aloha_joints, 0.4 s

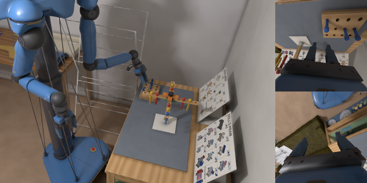R joints 8 -40 136 0 -88 0, 225 -236 973, 14 -2 -99, 14 99 0, 94. L joints 52 -9 108 25 -81 -53, 382 449 961, 52 -2 -85, 1 100 -1, 33. Torso joints 835. Base. Camera 927 -877 2004, -32 71 -63, 88 46 7
[0.907, -0.152, 1.890, 0.443, -1.407, -0.917, 0.35, 0.137, -0.697, 2.375, -0.001, -1.540, 0.004, 1.00, 0.835, 0.000, 0.000, 0.000]

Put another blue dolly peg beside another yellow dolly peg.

[0.954, -0.147, 1.767, 0.467, -1.317, -1.023, 0.35, 0.137, -0.697, 2.375, -0.002, -1.539, 0.004, 1.00, 0.835, 0.000, 0.000, 0.000]
